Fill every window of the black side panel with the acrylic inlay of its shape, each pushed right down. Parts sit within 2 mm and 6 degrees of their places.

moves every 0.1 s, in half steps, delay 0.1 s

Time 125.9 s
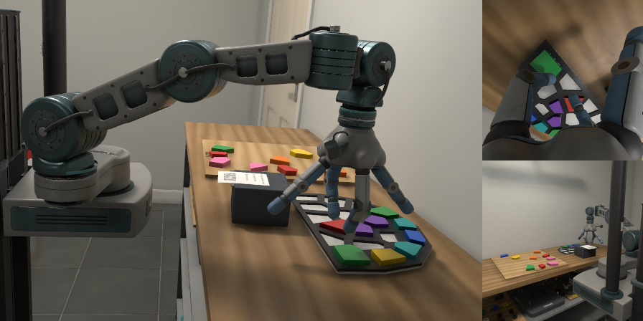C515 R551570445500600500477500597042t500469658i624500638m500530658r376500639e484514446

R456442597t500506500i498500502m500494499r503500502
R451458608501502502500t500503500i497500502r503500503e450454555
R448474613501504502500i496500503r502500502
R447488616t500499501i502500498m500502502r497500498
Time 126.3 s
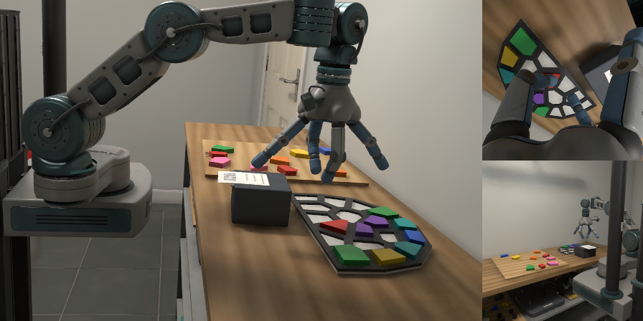C515 R541556467500600500479500598032t500474657i621500641m500525656r379500641e472500459

R447496616501502502500
R447502616501502502500i504500497m500502501
R447502616501504502500
R447502616
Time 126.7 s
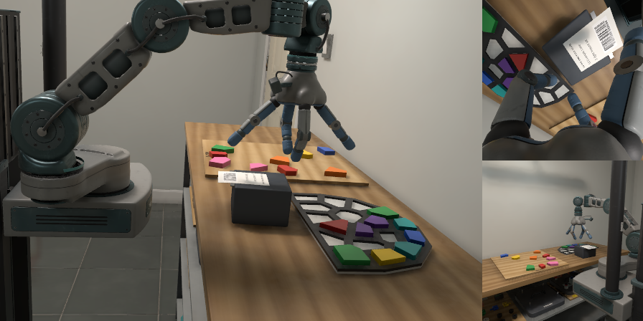C515 R529555492501600500481500598036t500473658i624500638m500527658r376500638e464499470

R448502617501502502500
R447502616500504500500
R447502616
R449502615501502502500e509496540
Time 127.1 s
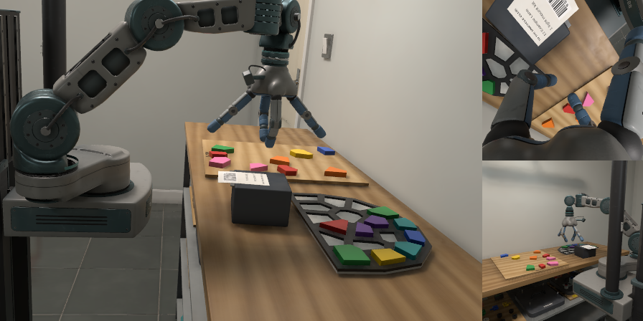C515 R518555518501600499484501599036t500473658i624500638m500527658r376500638e460500482

R449502615503502500500e527494538
R450502613503502500500e532496541
R447504616501502502500e527500549
R449514615501502502500e525506556
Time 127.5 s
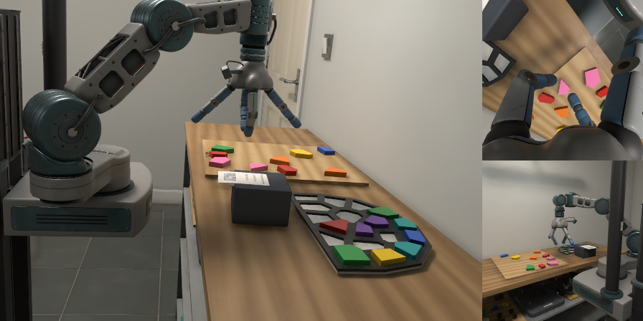C515 R508555539501600500486500599036t500473658i624500638m500527658r376500638e464500489

R451526611501502502500
R454540601
R459552588500502500500e520556567
R470560565e520564557
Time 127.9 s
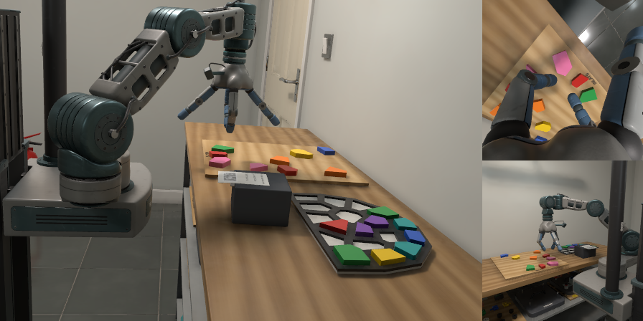C515 R496562566500600499488501599036t500473658i624500638m500527658r376500638e470507506

R484564543e514564541
R491556521503500500500e506556523
R497544507e509546513
R500524500e506526505
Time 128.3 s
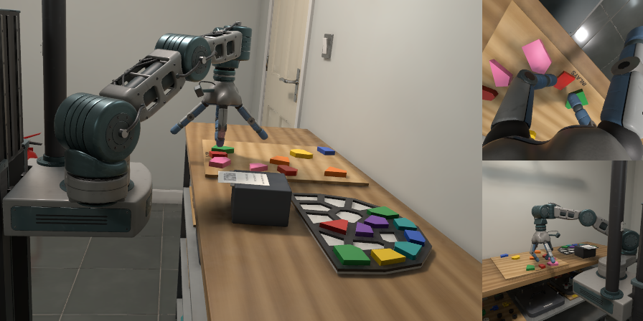C515 R493573574500600499488501599036t500473658i624500638m500527658r376500638e472517512

R502508499
hold
hold
R500506500
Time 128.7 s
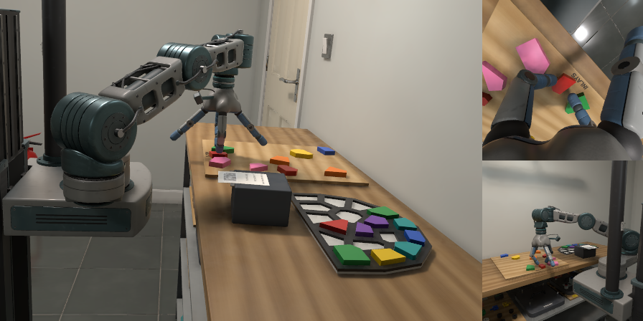C515 R493577574500600500488500599036t500473658i624500638m500527658r376500638e473520512

R500512500
R500516500
R502516499e508516504
R500510500e512514506
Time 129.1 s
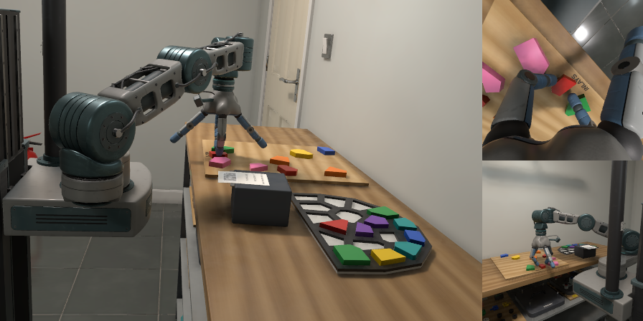C515 R493579574500600500488500599036t500473658i624500638m500527658r376500638e473523513

R500506500
hold
hold
Rt500506500m500495500
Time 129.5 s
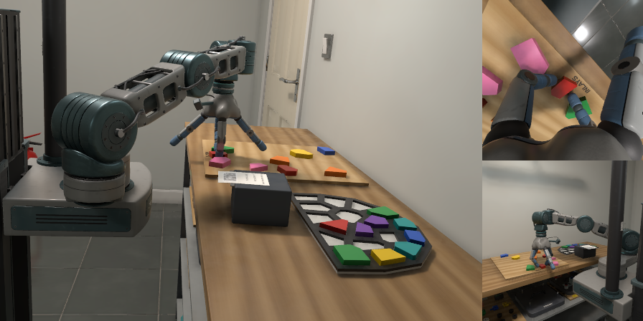C515 R493580574500600500488500599036t500473658i624500638m500527658r376500638e474524513

hold
R500500500t500506500m500495500
Rt500504500m500495500
Rt500503498i499500501m500496498r501500501
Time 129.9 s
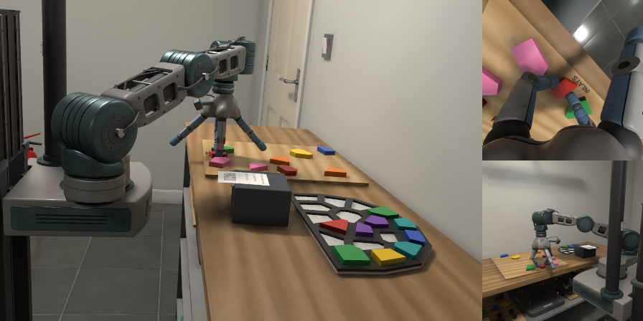C515 R493580574500600500488500599026t500478658i624500638m500523658r376500638e474524513

Ri497500503r503500503
Ri496500504r504500504
Rt500502499i496500504m500496498r504500503
Rr503500502
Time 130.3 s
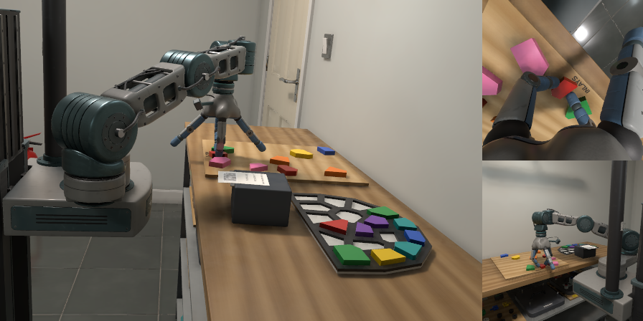C515 R493580574500600500488500599025t500479657i622500640m500523657r378500640e474524513

Ri498500502r503500502
Rr505500504
R500496500
R502476499
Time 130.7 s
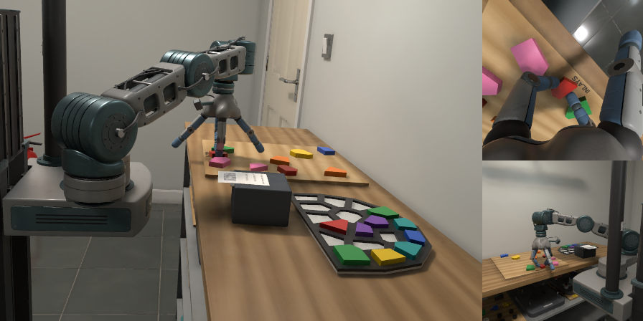C515 R493580574500600500488500599025t500479657i618500643m500523657r384500645e474524513

R505454494500502500500
R522444469500512500500
R543448440500520500500
R564466413500528500500
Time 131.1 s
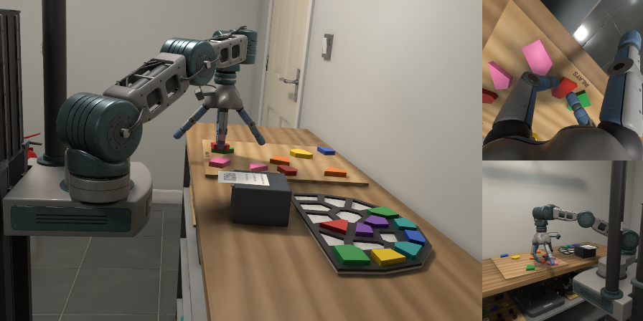C515 R496571569500600500494500600025t500479657i618500643m500523657r386500646e475514508

R574488401500534500500
R577498394498540501500
R577500394498544501500
R579500393500548500500
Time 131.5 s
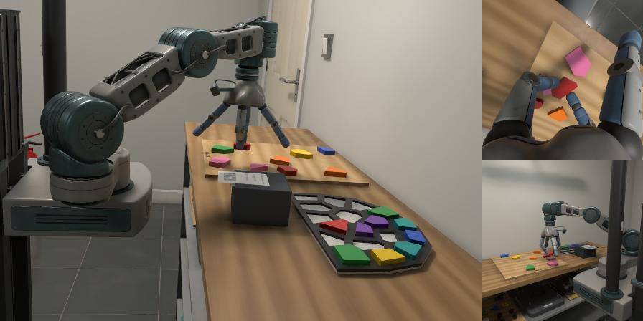C515 R512568548500600500521500598025t500479657i618500643m500523657r386500646e477512494

R579500393500550500500
R577500394500552500500
R578500396499554498500
R580500395499554498500
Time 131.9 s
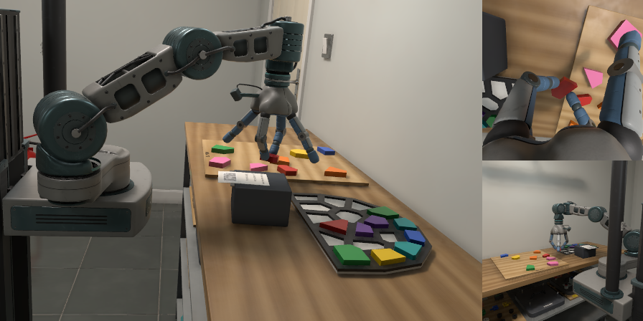C515 R529568525500600501556500583025t500479657i618500643m500523657r386500646e480512482

R579500393499554498500
R577500394500554500500
R578498396500552500500
R578498396499550498500
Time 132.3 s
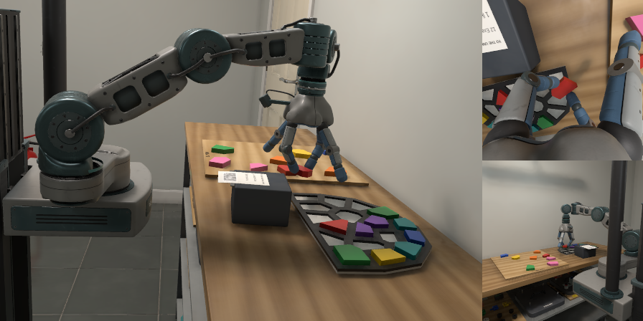C515 R546568502499600501584500554025t500479657i618500643m500523657r386500646e488511471

R580500395499550498500
R580498395499548498500
R579498397499544498500
R576500402498536497500
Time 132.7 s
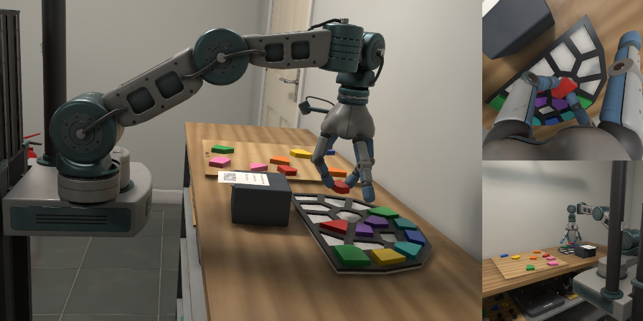C515 R563568478499600501598501519025t500479657i618500643m500523657r386500646e498510462

R571504410498530497500
R558518427499524498500
R545532446499518498500
R526538472498510497500
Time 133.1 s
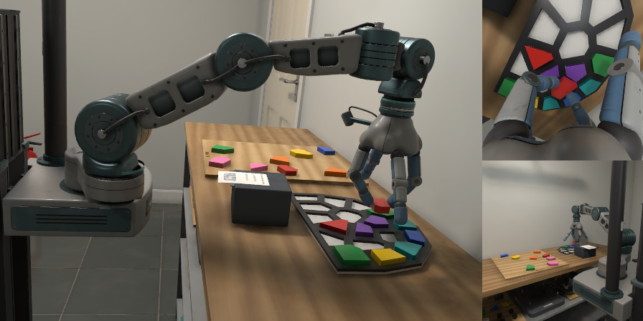C515 R576571460499600501600501498025t500479657i618500643m500523657r386500646e507514457

R513536491498504497500
R503522500499502498500
hold
hold
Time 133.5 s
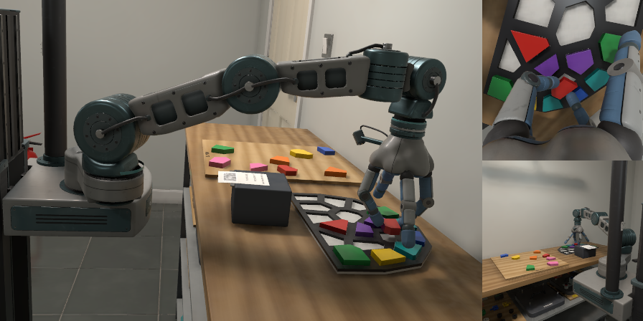C515 R578578457500600500600500494025t500479657i618500643m500523657r386500646e509521456

hold
R501500502
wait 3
R500506500
R503512500500498500500
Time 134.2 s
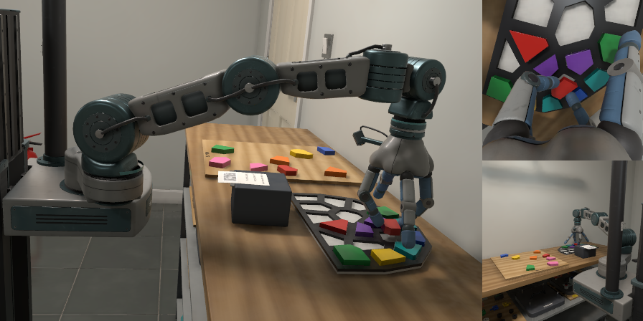C515 R578578458500600500600500494025t500479657i618500643m500523657r386500646e509521456

R503514500
R501512502
R498508501
R500504500
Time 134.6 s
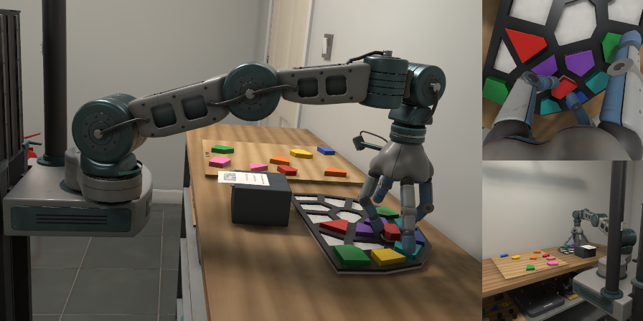C515 R579580458500600500600500495025t500479657i618500643m500523657r386500646e509524456

hold
hold
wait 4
Rt500501500m500498499
Rt500501500m500501500
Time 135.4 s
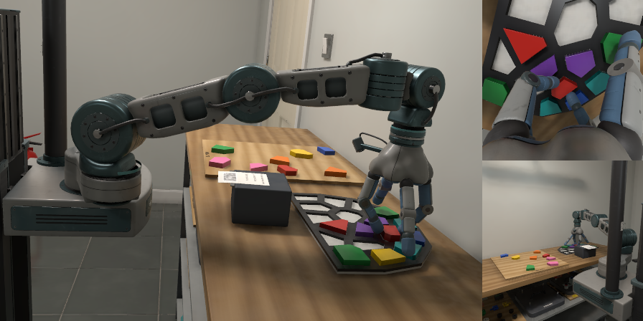C515 R579581458500600500600500495025t500479657i618500643m500523657r386500646e509524456

R500496500t500498500m500502500
R500486500
R490482500
R471486501t500499500i502500498r496500497
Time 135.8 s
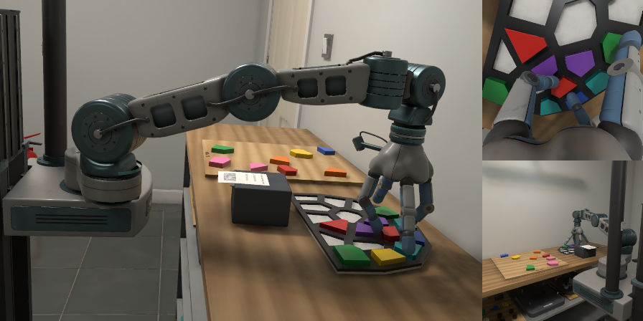C515 R579579458500600500600500495029t500477657i618500643m500525657r386500646e509523456

R466494500t500499500i504500496r493500495
R474500498t500499500r492500494
R488510501i504500497r494500495
R496516501
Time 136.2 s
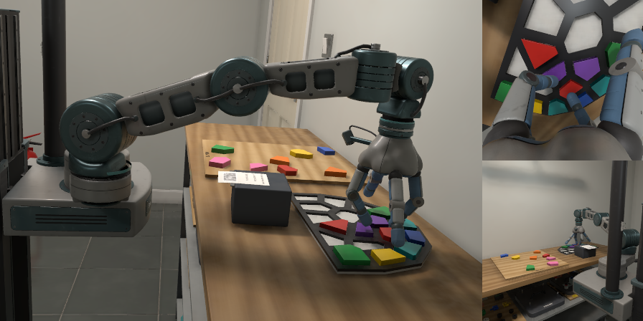C515 R573578458501600500600499495030t500476657i622500640m500525657r379500641e503522455

R498514501i502500498r498500498
hold
Rr499500499
Rt500499501
R500506500
R498492504500496500500t500491501m500507501
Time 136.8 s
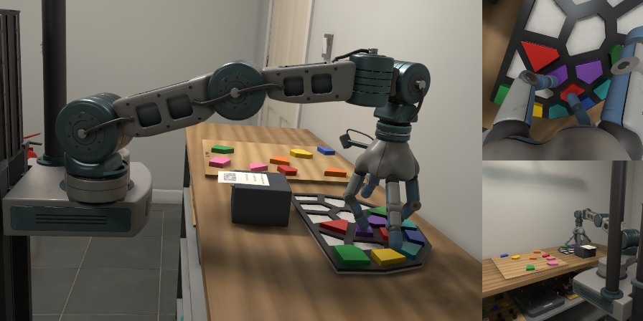C515 R572579458500600500600500495030t500476657i624500638m500525657r377500639e503523454

R495466511500490500500t500490501m500508501
R483448534500478500500t500493500m500505500
R461448567500464500500t500500499
R447464591498448501500
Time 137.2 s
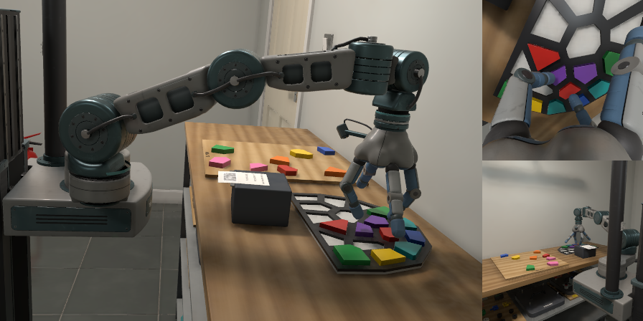C515 R571573461500600500600500503045t500467658i624500638m500531658r376500639e501517456

R440484602498438501500t500502500
R441498603501432502500
R443502599501430502500
R445502595501430502500
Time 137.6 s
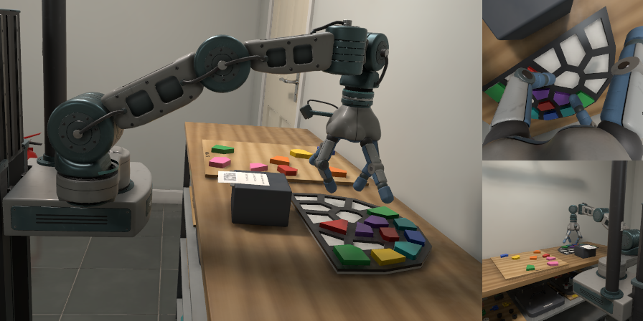C515 R557569484501600499586500551043t500469658i624500638m500531657r376500639e492513466

R448502593501430502500
R449502590501430502500
R448502589501430502500
R449502590500428503500
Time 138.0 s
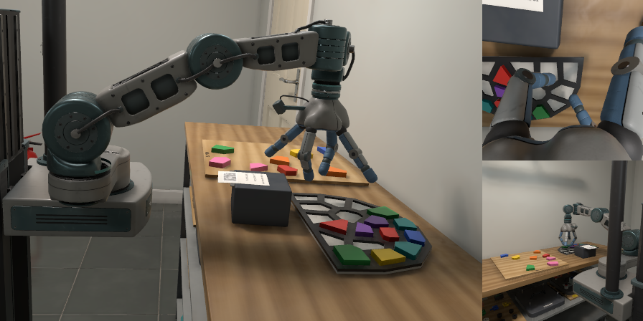C515 R546569504501600500549500587043t500469658i624500638m500531657r376500639e489513474

R447500591500428503500
R447500594501430502500e486494546
R443500596501432502500e483496549
R443500599501434502500e490498551
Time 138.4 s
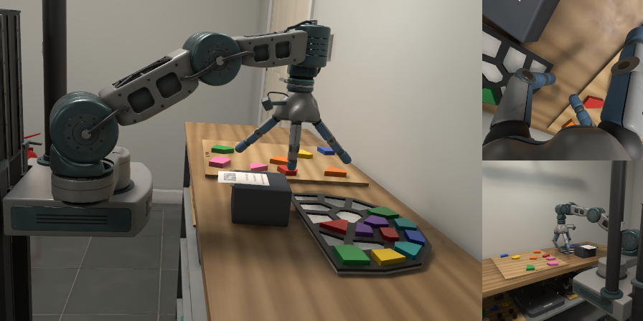C515 R536569521501600500504500600043t500469658i624500638m500531657r376500639e488513482

R442502602501436502500e492500555
R447508594500446500500e492508555
R453518580500460500500e492518547
R469530554500474500500
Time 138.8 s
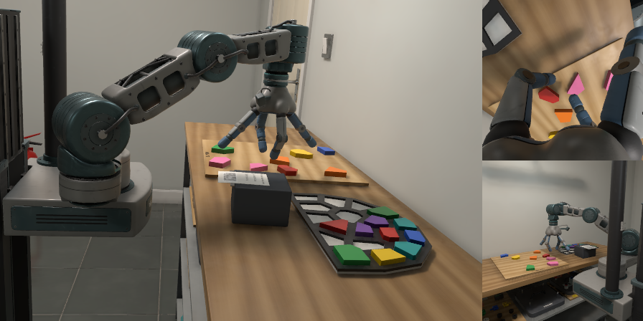C515 R522570545500600500455500589043t500469658i624500638m500531657r376500639e485515496

R484536529500484500500
R494530509500492500500
R500516503
hold
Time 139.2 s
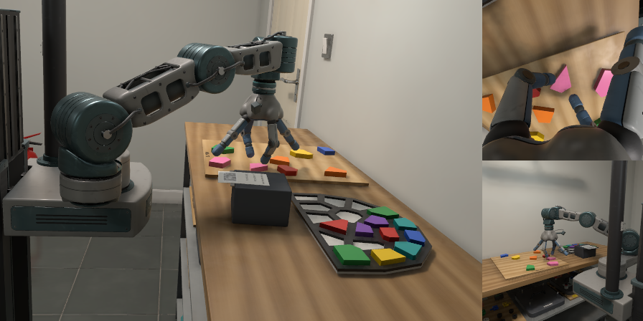C515 R519576550500600499445501584043t500469658i624500638m500531657r376500639e485520499

hold
R499506498
R499514498
R500516500
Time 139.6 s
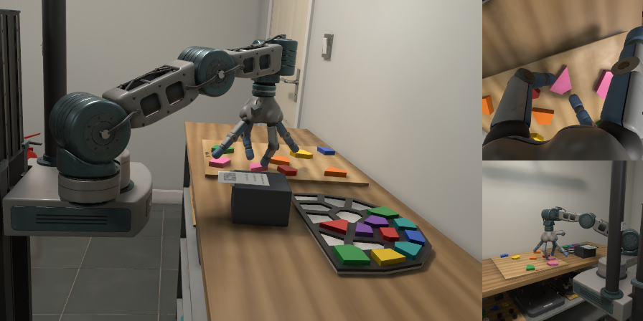C515 R519578550500600500445501584043t500469658i624500638m500531657r376500639e485522499

R501516502
R500512500
hold
R500502500
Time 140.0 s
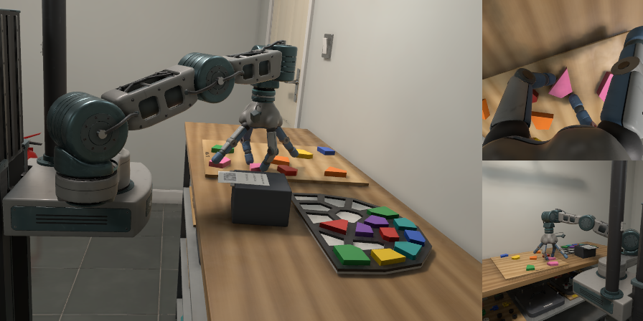C515 R519580550500600500445500584043t500469658i624500638m500531657r376500639e485524500

hold
Rt500505500m500495500
hold
Rt500505500m500495500
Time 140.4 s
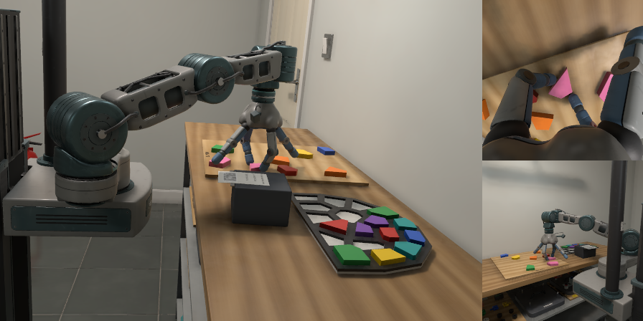C515 R519581551500600500445500584036t500473658i624500638m500528658r376500639e485524500

Rt500505500m500495500
Rt500502500m500497500
Rt500502499i499500501m500496498r501500501
Rt500502498i497500503r503500503
Rt500504499i496500504m500494498r504500503
Ri496500504r504500503
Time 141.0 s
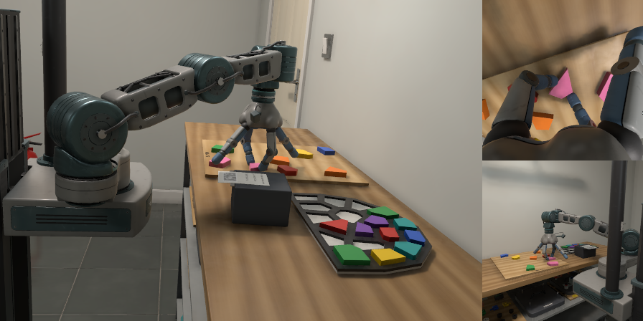C515 R519581551500600500445500584032t500475658i623500639m500526657r377500640e485524500

Rt500504499r503500503
Rr506500504
R500488500
R500464500501502502500
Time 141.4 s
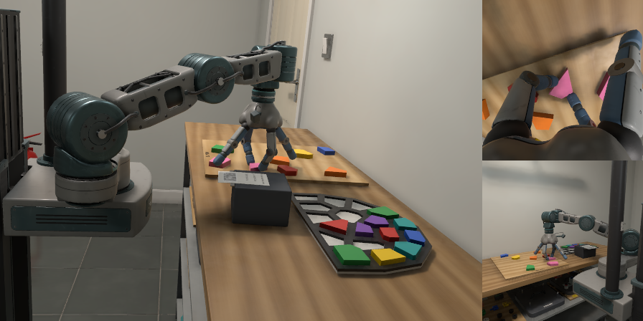C515 R519580550500600500445500584031t500476658i619500643m500526658r384500645e485524500

R504440488500510500500
R510424469500522500500
R518422443500536500500
R528430414500548500500
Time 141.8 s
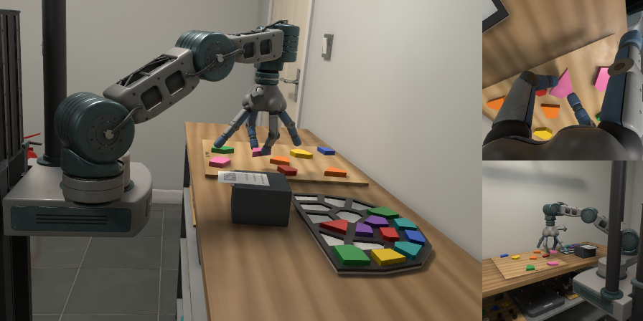C515 R520567546500600500456500590031t500476658i619500643m500526658r387500646e484513497

R534448395500558500500
R534466385500564500500
R534482385500566500500
R535494390500568500500
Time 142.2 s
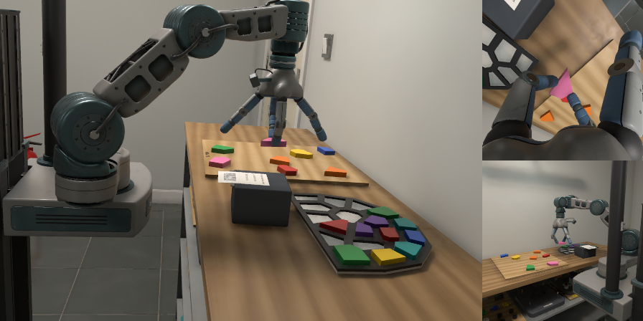C515 R527557523500600500499500600031t500476658i619500643m500526658r386500646e480501483

R534498393498568501500
R534500395498568501500
R532500396500568500500
R532500396499568498500
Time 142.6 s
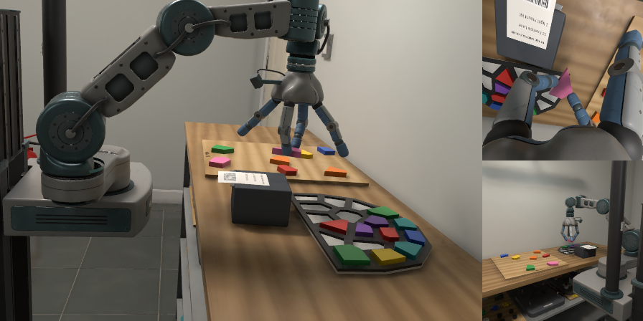C515 R536557497499600501554500584031t500476658i619500643m500526658r386500646e476500469

R534500395499568498500
R534500393500568500500
R536506389500566500500
R538518387497566500500
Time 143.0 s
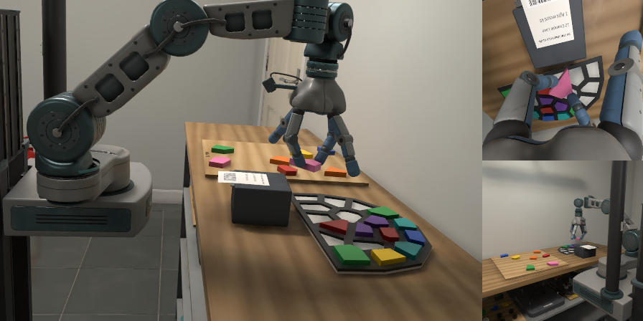C515 R543558474499600501589500547031t500476658i619500643m500526658r386500646e477500460

R536532391497562500500
R531546402499554498500
R525556421499542498500
R516562447499532498500
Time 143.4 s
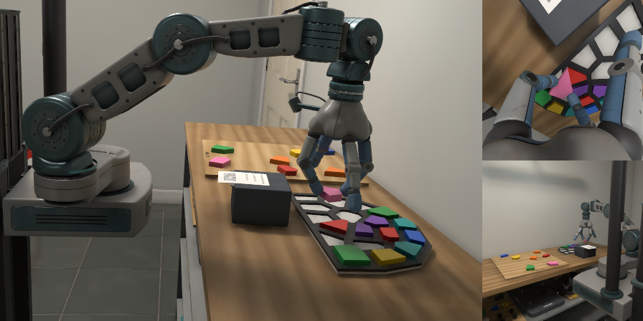C515 R549565454499600500599501510031t500476658i619500643m500526658r386500646e480507453

R510558473499520498500
R505548489499510498500
R502532499499504498500
R500514500
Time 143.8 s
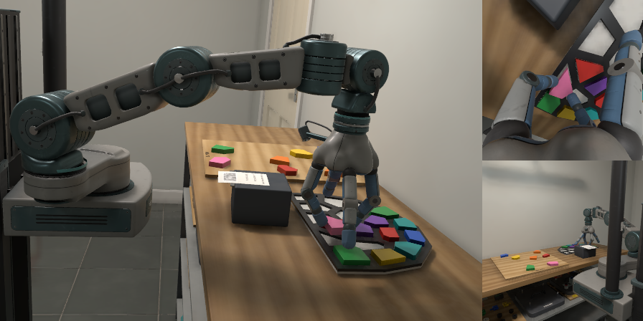C515 R551577448500600500600500496031t500476658i619500643m500526658r386500646e482519450

hold
R501500502500500500500
hold
hold
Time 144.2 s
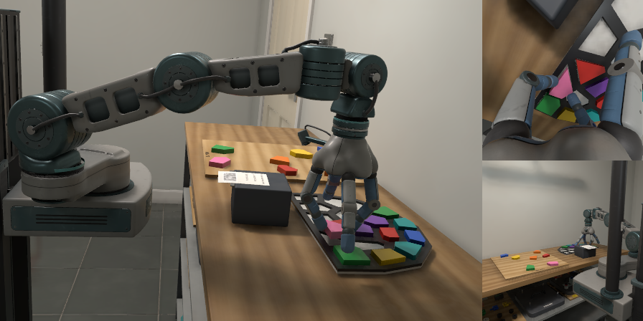C515 R551578449500600500600500496031t500476658i619500643m500526658r386500646e482521450

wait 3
R499506498
R499512498500498500500
R500512500
R500510500
